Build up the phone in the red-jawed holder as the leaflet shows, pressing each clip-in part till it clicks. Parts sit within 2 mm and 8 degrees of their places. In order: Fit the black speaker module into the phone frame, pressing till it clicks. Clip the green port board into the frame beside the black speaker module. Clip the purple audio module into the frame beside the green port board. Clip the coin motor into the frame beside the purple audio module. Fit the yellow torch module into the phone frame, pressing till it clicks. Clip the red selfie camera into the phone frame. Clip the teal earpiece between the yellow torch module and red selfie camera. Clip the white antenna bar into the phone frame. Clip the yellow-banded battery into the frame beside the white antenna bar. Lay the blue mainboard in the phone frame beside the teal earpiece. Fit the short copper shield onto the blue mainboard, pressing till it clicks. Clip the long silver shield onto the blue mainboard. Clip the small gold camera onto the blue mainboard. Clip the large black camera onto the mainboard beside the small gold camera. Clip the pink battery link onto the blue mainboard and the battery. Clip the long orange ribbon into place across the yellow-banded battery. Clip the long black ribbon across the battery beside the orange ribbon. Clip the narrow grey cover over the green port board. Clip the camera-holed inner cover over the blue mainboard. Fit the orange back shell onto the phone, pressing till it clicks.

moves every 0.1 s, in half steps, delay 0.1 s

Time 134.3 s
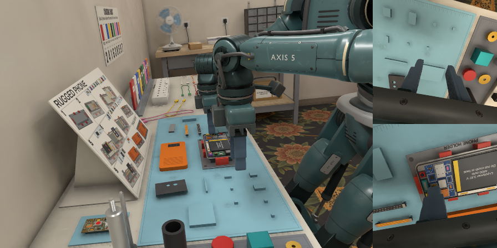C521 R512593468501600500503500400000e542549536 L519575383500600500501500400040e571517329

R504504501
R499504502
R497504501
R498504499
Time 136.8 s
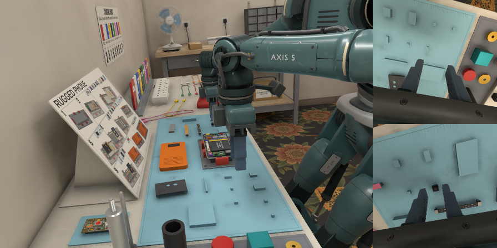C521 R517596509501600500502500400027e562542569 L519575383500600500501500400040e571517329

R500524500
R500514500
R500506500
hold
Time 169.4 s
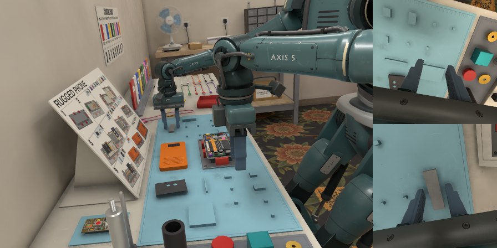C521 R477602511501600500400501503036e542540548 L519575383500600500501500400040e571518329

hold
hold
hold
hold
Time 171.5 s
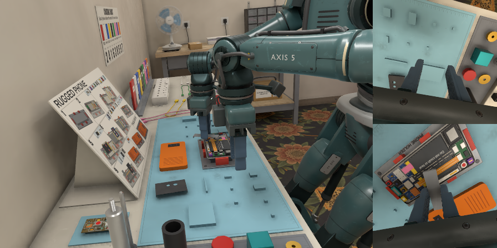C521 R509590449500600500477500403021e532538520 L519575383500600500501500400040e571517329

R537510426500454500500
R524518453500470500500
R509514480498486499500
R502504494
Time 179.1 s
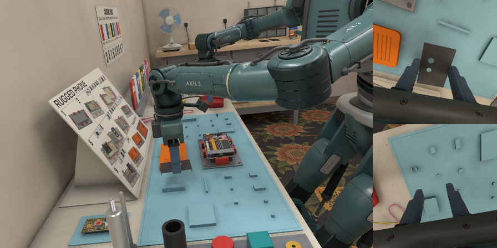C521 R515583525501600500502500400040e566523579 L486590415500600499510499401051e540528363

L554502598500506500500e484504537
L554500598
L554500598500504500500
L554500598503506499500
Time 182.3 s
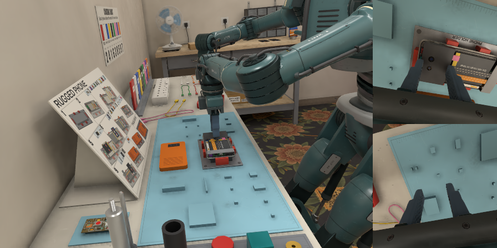C521 R515583525501600500502500400040e566523579 L514593466500600500502500400041e533535394

L500504500
L500504500
L500504500
L500504500
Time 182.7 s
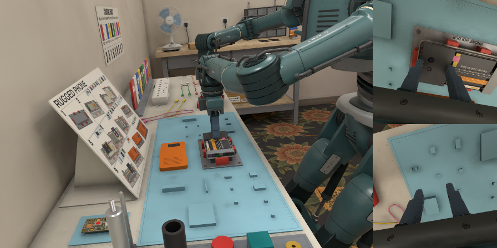C521 R515583525501600500502500400040e566523579 L514594466500600500502500400041e533535394

L500504500
L500506500
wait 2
L500496500
L497488497500496500500
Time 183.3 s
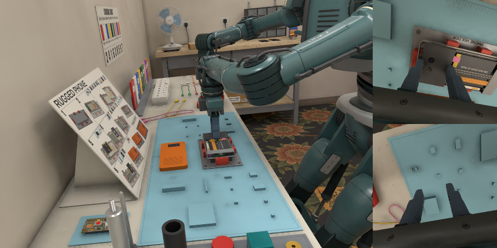C521 R515583525501600500502500400040e566523579 L514594466500600500502500400040e533535394

L478478491500472500500
L459476484500444500540
L444486477500428500540
L437496473500420500540
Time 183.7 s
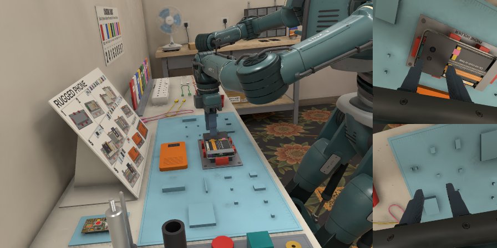C521 R515583525501600500502500400040e566523579 L510590465500600500523500403041e533534393

L434500472500418500540e498496499
L433500474500418500536e496492505
L433500474499416502500
L435502474499418502500
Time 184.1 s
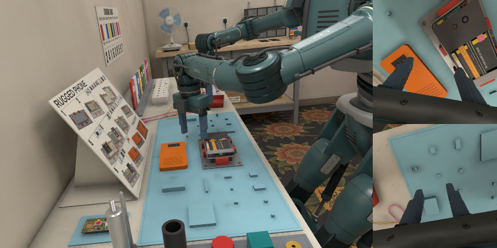C521 R515583525501600500502500400040e566523579 L496590459501600500575499434077e532534394

L437508475499418502500
L442518477499422502500
L463532486499444502500
L485538493500470500500
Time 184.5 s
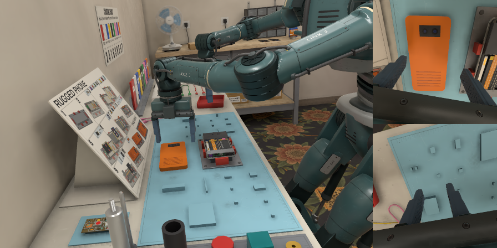C521 R515583525501600500502500400040e566523579 L481592453500600500600500495095e533534399

L498526499
L500508500501498503500
hold
hold
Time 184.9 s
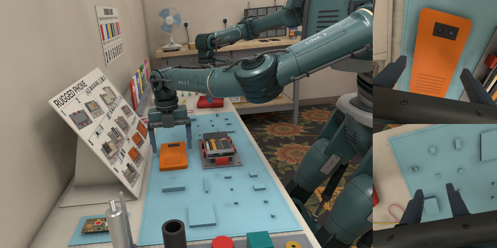C521 R515583525501600500502500400040e566523579 L480597452500600500600500504095e533536400

L500514500
L500526500
L502522501
L500512500
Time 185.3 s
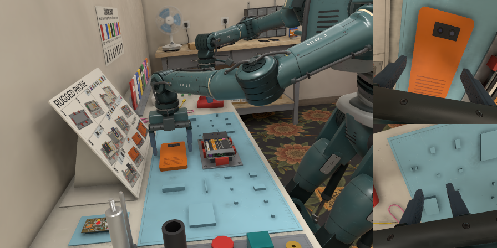C521 R515583525501600500502500400040e566523579 L480600452500600500600500503095e534537400

L500506500
hold
hold
L499500502498500499481
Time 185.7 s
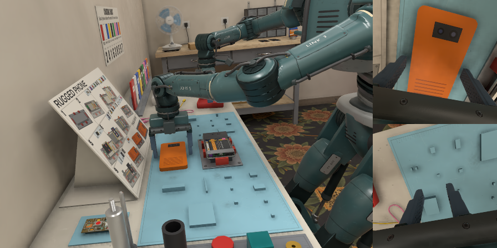C521 R515583525501600500502500400040e566523579 L480601452500600500600500503095e534538401

hold
hold
hold
hold
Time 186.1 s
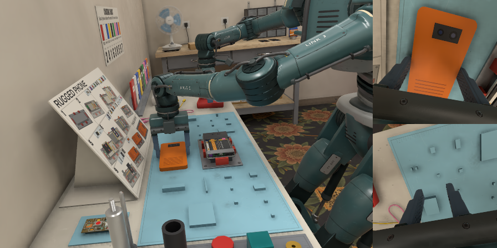C521 R515583525501600500502500400040e566523579 L480601453500600499600500503080e534538402

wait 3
L500490500e496488494
L503476499
L515452501
L533438502501502498500
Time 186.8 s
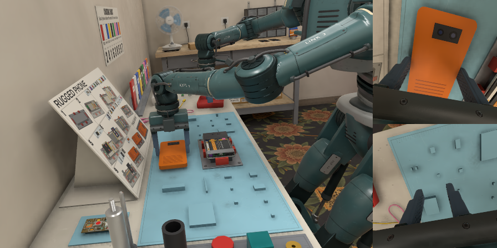C521 R515583525501600500502500400040e566523579 L481598452500600499600500503080e533535399

L566452503501502496500
L598480503
L614498504499500496500e517526449
L614502504500502494500
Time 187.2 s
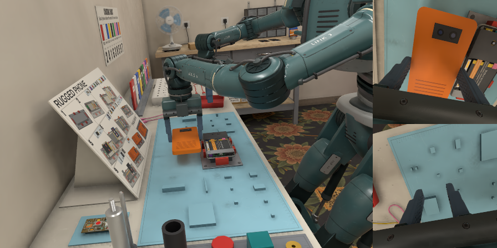C521 R515583525501600500502500400040e566523579 L497589453501600500600499502080e535538387

L590508502
L560514503499500496500
L531510502
L510504501
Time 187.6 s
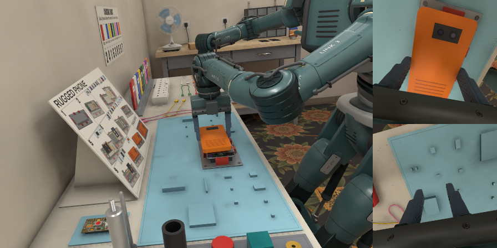C521 R515583525501600500502500400040e566523579 L513591454503600500600497502080e538542384

hold
hold
L499504502
L499506502
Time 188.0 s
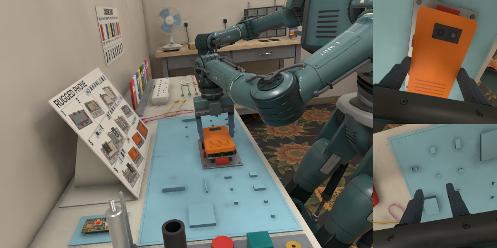C521 R515583525501600500502500400040e566523579 L514591454504600500600496502080e538543384

L500506500
L500504500
L500504500
L502502501
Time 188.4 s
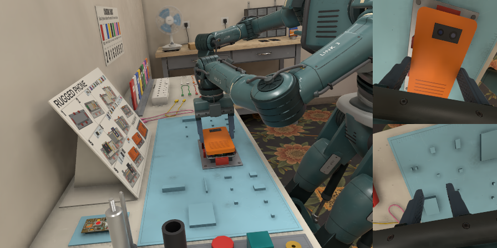C521 R515583525501600500502500400040e566523579 L514593454504600500600496502080e538543384

L503502499499500502500
L503504499501500504500
L500506500500500506500
L500506500
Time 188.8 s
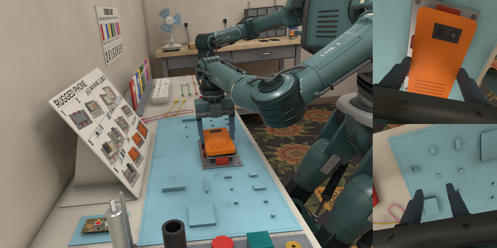C521 R515583525501600500502500400040e566523579 L515593454502600500600498502080e539544383

L500506500
L500504500500500500514
L500502500500500500504
hold
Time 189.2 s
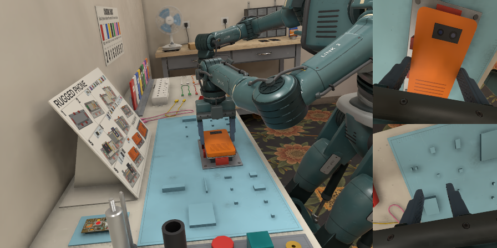C521 R515583525501600500502500400040e566523579 L515594454501600500600499502088e539544383

hold
hold
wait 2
L500492500
L500484500500500500482
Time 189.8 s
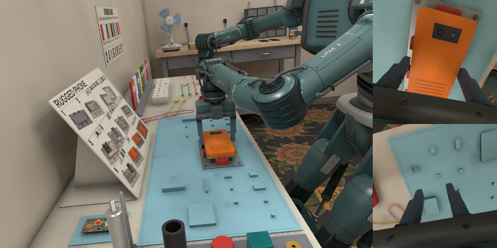C521 R515583525501600500502500400040e566523579 L515594454501600500600499502084e539544383

hold
L500496500
hold
hold
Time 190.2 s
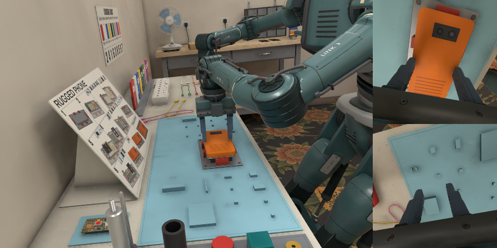C521 R515583525501600500502500400040e566523579 L515592454501600500600499502066e538543383

L498502499
L499504497
L501504498
L500504500
hold
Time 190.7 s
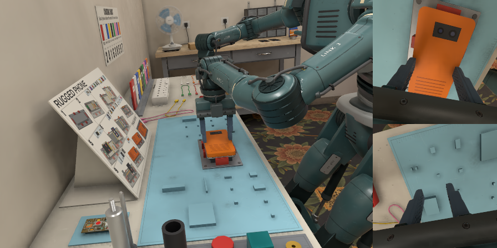C521 R515583525501600500502500400040e566523579 L515593454501600500600499502066e538544383

L500504500
L500506500
L500508500
hold
L502506501500500500500
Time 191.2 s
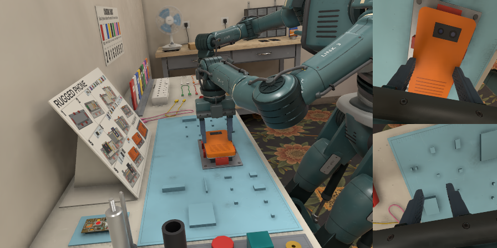C521 R516583525501600500502500400040e566523579 L514593454500600500600500502066e539544383

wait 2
L502498501
L503488499500500500524
L502462494
L501440484e489470482
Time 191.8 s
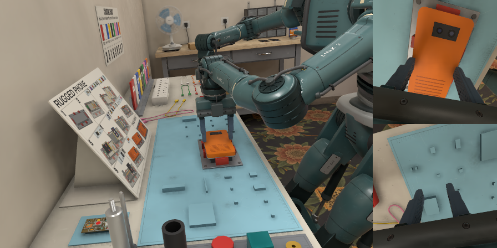C521 R515583525501600500502500400040e566523579 L515591453500600500600500502073e538544383

L504440455
L510452425500502500500
L514464406
L516470402
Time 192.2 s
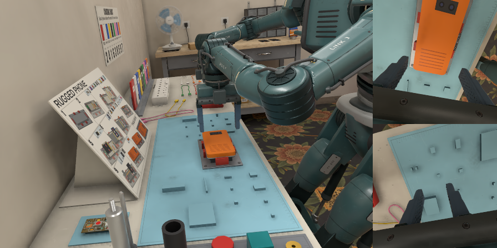C521 R515583525501600500502500400040e566523579 L517579439499600500600501501090e540538369

L516474402
L516474408
L512480426
L508486450e525480458
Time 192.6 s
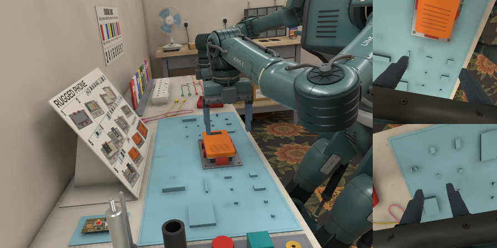C521 R515583525501600500502500400040e566523579 L520573420500600500600500501090e549534352

L504492476
hold
L500500500
hold
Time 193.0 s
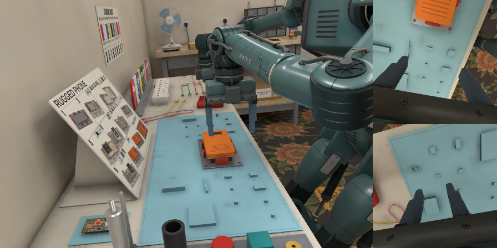C521 R515583525501600500502500400040e566523579 L520572416500600500600500501090e550532350

hold
hold
hold
hold
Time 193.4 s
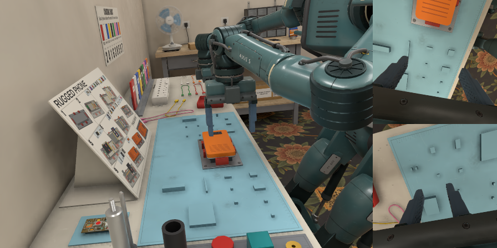C521 R515583525501600500502500400040e566523579 L520572416500600500600500501090e550532350

hold
hold
hold
hold
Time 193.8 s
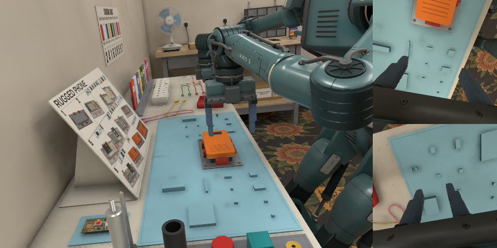C521 R515583525501600500502500400040e566523579 L520572416500600500600500501090e550532350

done
